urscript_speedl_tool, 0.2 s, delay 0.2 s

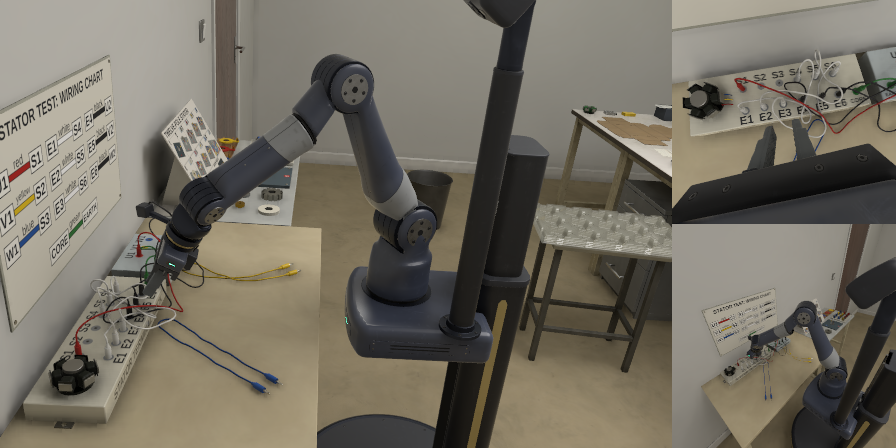R -318 635 1033, -49 87 8, -9 -14 99, 25. Base. Camera 794, 3 42 91, 100 -7 0

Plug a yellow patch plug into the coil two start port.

speedl(in_tool([-0.172, 0.180, -0.025, -0.08, -0.82, -0.45]), a=5)
rq_move(196)
set_base([0.000, 0.000, 0.00])
